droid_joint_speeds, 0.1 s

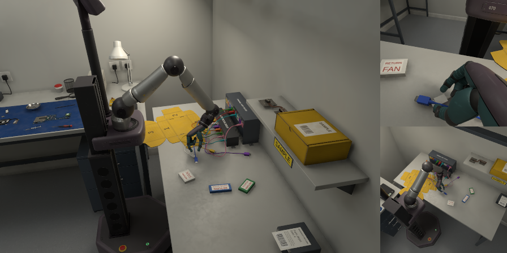R joints 8 53 9 93 151 -81 33, 414 -121 900, -5 -53 -85, -100 10 0, 13, tips 15 27 124, 15 67 125, 6 44 74, -10 40 66, -21 39 59. Torso joints 725. Base. Camera 205 -1341 1819, 13 84 -53, 98 -17 -4

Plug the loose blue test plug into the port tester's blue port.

[0.00, 0.00, 0.00, 0.00, 0.00, 0.00, 0.00, 0.86, 0.000, 0.000, 0.000, 0.000, 0.000, 0.000, 0.000, 0.000, 0.000, 0.000, 0.000, 0.000, 0.000, 0.000, 0.000, 0.000, 0.000, 0.000, 0.00]
